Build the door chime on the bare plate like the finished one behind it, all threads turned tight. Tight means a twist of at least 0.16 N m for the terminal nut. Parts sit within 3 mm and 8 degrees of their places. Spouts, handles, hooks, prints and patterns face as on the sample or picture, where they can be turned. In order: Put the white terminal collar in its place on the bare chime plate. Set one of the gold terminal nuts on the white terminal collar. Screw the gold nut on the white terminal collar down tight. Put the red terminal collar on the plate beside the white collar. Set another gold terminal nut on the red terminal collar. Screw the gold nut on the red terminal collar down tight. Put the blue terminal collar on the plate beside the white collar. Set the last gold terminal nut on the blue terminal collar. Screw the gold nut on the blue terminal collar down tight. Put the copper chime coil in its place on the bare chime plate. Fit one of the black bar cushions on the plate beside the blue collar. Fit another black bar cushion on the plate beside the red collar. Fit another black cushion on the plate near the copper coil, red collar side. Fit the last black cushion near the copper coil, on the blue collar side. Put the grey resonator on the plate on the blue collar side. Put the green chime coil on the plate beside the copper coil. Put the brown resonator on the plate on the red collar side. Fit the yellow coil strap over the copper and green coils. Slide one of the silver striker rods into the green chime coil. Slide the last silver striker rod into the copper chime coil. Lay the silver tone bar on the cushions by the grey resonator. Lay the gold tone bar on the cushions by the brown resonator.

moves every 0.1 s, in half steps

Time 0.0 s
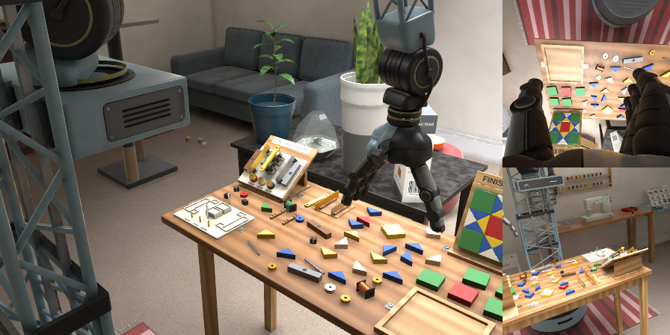C524 R569617455500600500429500570152t500408676i530590678m500590678r470590678e531442440

R500502500
Ri500503499r500503499
Ri500513494r500513494
Ri500520490r500520490
Ri500528483r500528483
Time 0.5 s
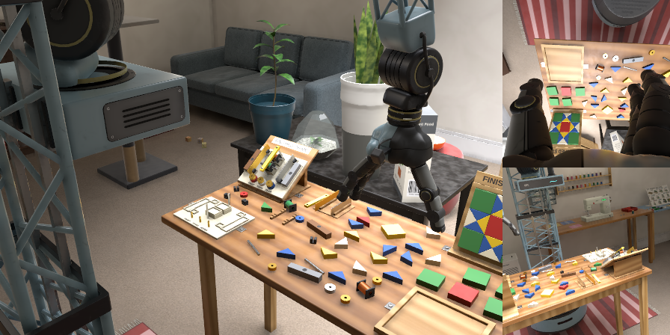C524 R569617455500600500429500570152t500408676i530606671m500590678r470606671e531442440

Ri500521485r500521485
Ri500511491r500511491
Ri500505496r500505496
hold
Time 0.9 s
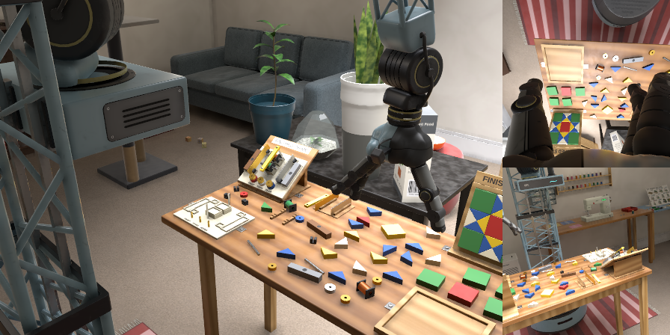C524 R569617455500600500429500570152t500407676i530618663m500590678r470618663e531442440

hold
Ri500505496r500505496 B495500500
B482500500
B468500500
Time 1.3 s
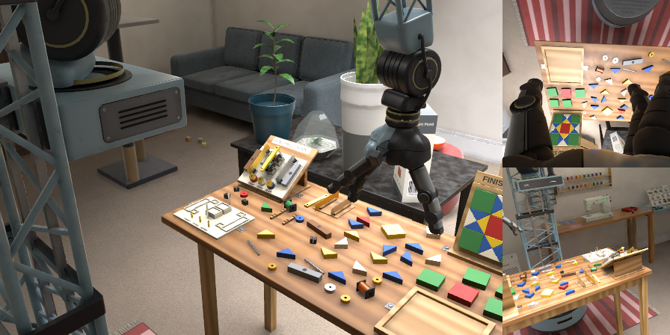C524 R568617454499600499429500570152t500407676i530624658m500590678r470624658e530442439

B461500499
B467500499
B482500500
hold
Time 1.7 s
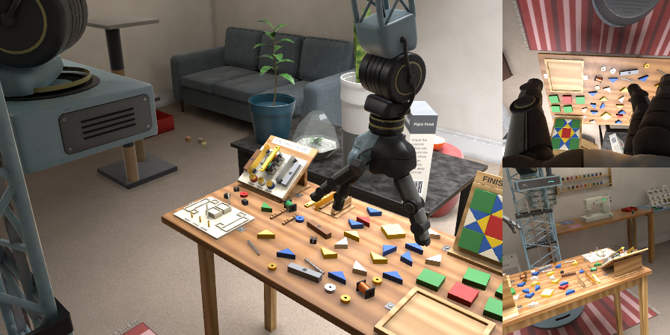C524 R558616444500600500429500571152t500407676i530625657m500590678r470625657e521442429

hold
hold
hold
hold
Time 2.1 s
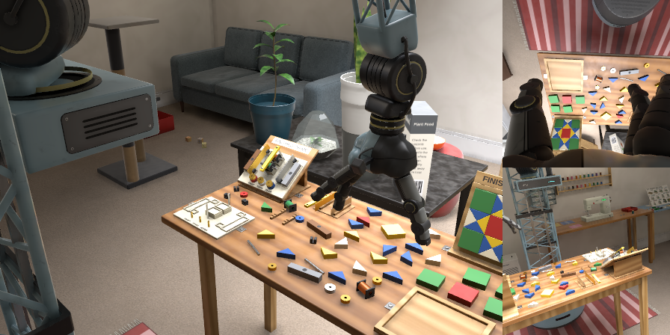C524 R559617444500600500429500570152t500407676i530625657m500590678r470625657e521442430

hold
hold
hold
R496484509t500501500m500499500
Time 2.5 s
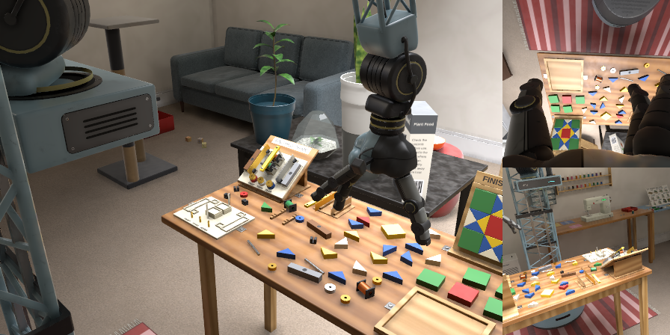C524 R559617444500600500429500570152t500407676i530625657m500590678r470625657e521442430

R493468521500506500500t500505500m500495500
R490466524502530501500t500508500m500492500
R489476521502556501500t500510500m500491500
R493484521504570502500t500510499m500490499
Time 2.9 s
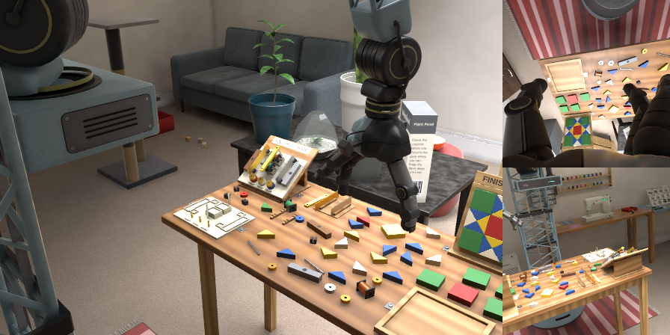C524 R557610449500600501449499586139t500417676i530625657m500580679r470625657e516437433

R493482525504574500500t500509499m500490499
R490480528504576500500t500507500m500490500
R486476531504576502500t500506500m500490500
R485478533504574502500t500506500m500489500
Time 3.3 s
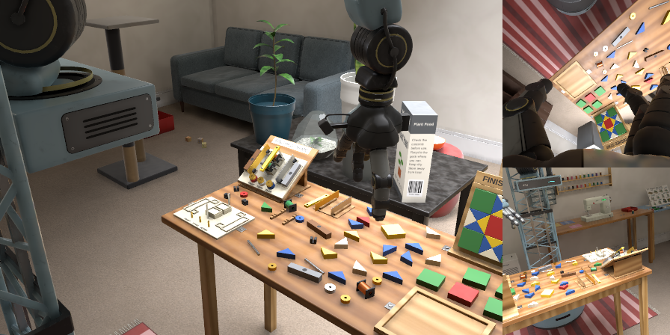C524 R555606454500600503500497600118t500426676i530625657m500567678r470625657e512433439

R487476534502574501500t500507500m500489500
R487476534502574501500t500508500m500489500
R487474536504574502500t500508499m500489500
R487476536503574499500t500509500m500489500e444466552
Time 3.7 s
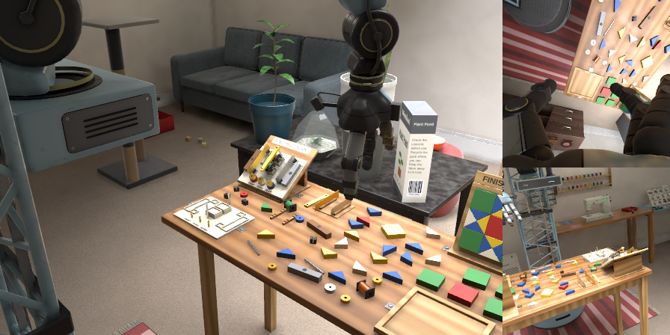C524 R552600461502600505550495586096t500435676i530625657m500553678r470625657e505429448

R485476533503574499500t500509500m500488496e438468560
R486476536502574496500t500509500m500488490e434470565
R487476536502574496500t500509500m500489486
R485476533501574498500t500509500m500490487
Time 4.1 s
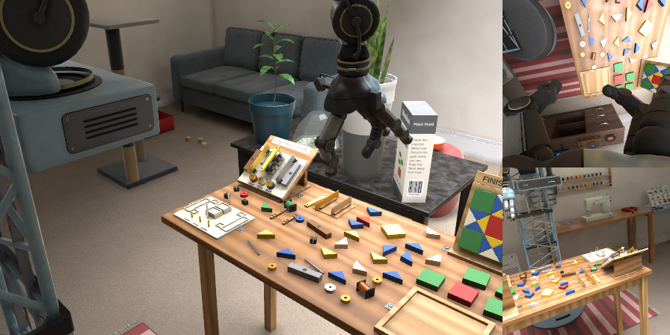C524 R550595468507600503587492549070t500444676i530625657m500537666r470625657e496425460

R486476531501574498500t500509499m500491492
R488480532501574498500t500510494m500496496
R490484528499572497500t500511489m500497499
R492488523499570497500t500511485m500496500
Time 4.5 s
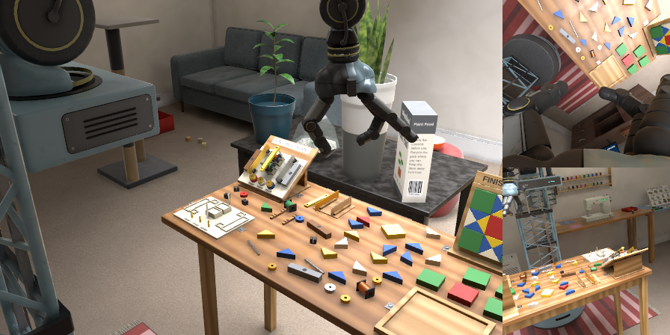C524 R548591473509600500599491506052t500456671i530625657m500531660r470625657e485424473

R491490520499562497500t500510487m500497500
R490494522501542498500t500509492
R492498523501520498500t500504500m500496499
R495502515t500503503i500496503m500487494r500496503
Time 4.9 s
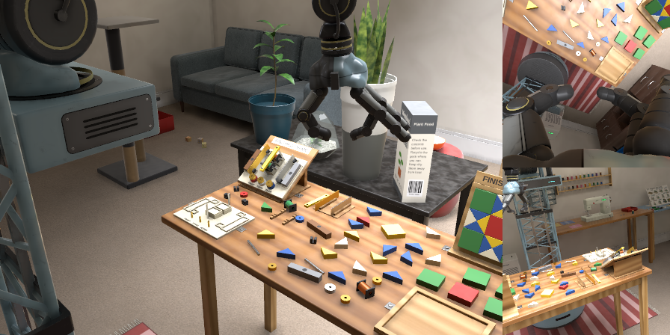C524 R546589478510599498596489474036t500467659i530625657m500527660r470624657e478425483

Rt500496501i500500499m500500499r500500499
R500502500t500499498i500501499m500504501r500501499
Rt500503498m500507503
hold
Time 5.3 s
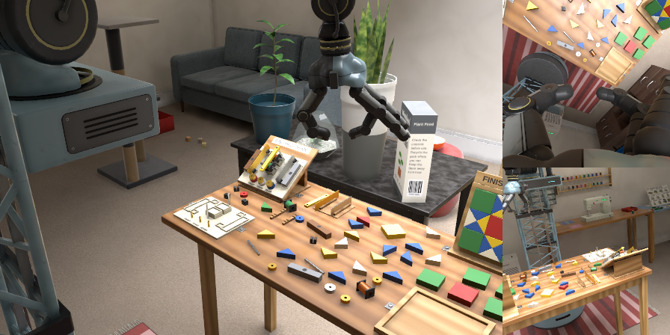C524 R546589479510599497596489474037t500467658i530625657m500527660r470625657e477425483

hold
hold
R501504498
R501506498
hold
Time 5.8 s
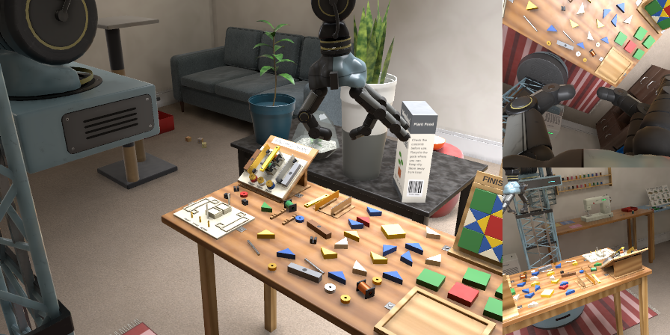C524 R546589478510599497596489474035t500470658i530625657m500528660r470625657e477425483

hold
hold
R500504500
R500508500e482498505
R500516500e482506505
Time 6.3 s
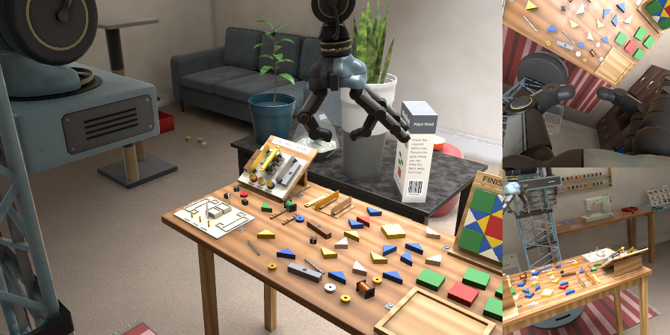C524 R546590478510599498596489474035t500470658i530625657m500528660r470625657e477425484

R500524500e484514502
R500532500e486520496
R501538498e485528495
R500546500e486534496
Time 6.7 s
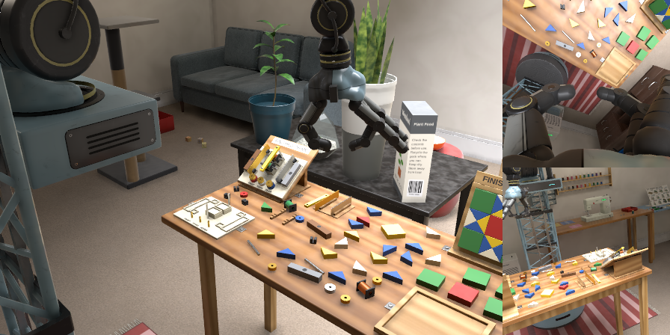C524 R546596478510599498596489474035t500470658i530625657m500528660r470625657e477431484

R500552500e490538498
R500558500e494540499
R501556498e492540499
R500548500e486536496
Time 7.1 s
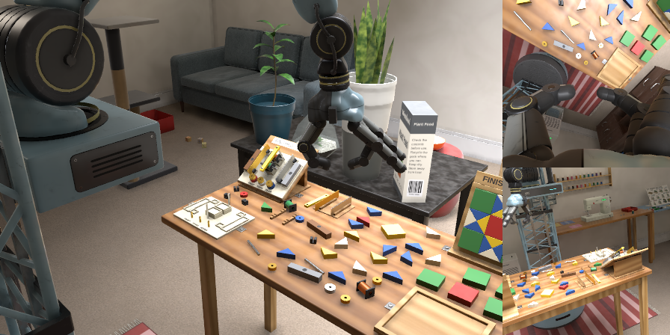C524 R546607478510599497596489474035t500470658i530625657m500528660r470625657e478441485

R500546500e486534496
R500544500e485532495
R500546500e486534498
R500546500e486534498
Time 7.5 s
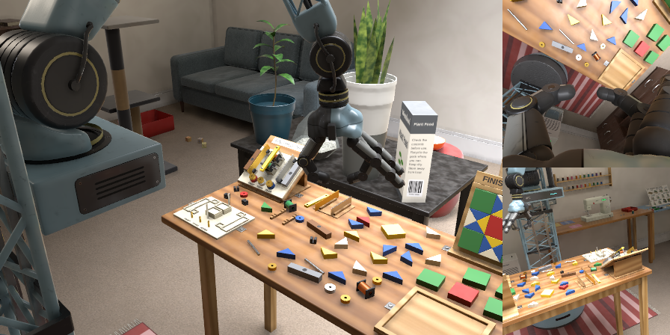C524 R546616479510599497596489474035t500470658i530625657m500528660r470625657e478450484

R498546499e486534498
R500548500e486534496
R500546500e485534495
R500548500e486536496
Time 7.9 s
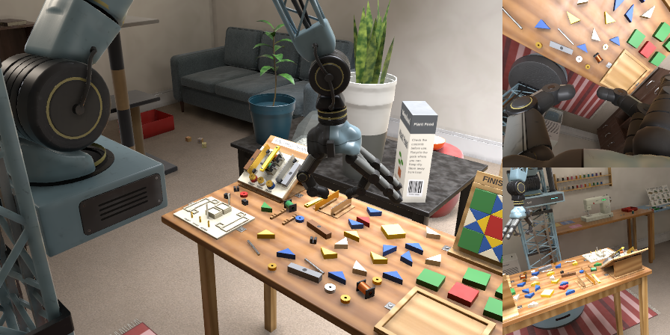C524 R546624479510599497596489474035t500470658i530625657m500528660r470625657e478459484

R500546500e486536498
R500546500e486534498
R500546500e486534498
R500546500e486534496
